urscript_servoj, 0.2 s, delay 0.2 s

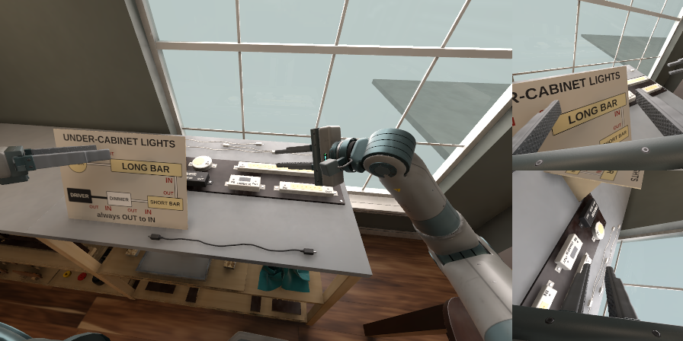R joints 52 28 -39 133 -125 80 -48, 565 9 228, 48 71 -51, 55 20 81, 26. L joints -15 54 56 125 -76 74 -1, 461 472 273, 76 -55 -35, -45 -83 32, 128. Torso joints 637. Base. Head 9 42. Camera 136 14 569, 73 11 -68, 15 -99 0
servoj([0.9024, 0.4822, -0.6744, 2.3253, -2.1801, 1.3889, -0.8351]) # right
rq_move(204) # right
servoj([-0.2598, 0.9346, 0.9805, 2.1825, -1.3223, 1.2880, -0.0197]) # left
rq_move(0) # left
set_torso([0.637])
set_base([0.000, 0.000, 0.0000])
set_head([0.1531, 0.7392])

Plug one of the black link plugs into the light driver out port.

servoj([1.1029, 0.3551, -0.9371, 2.2174, -2.1288, 1.4208, -1.2751]) # right
servoj([-0.2597, 0.9345, 0.9810, 2.1830, -1.3214, 1.2881, -0.0197]) # left
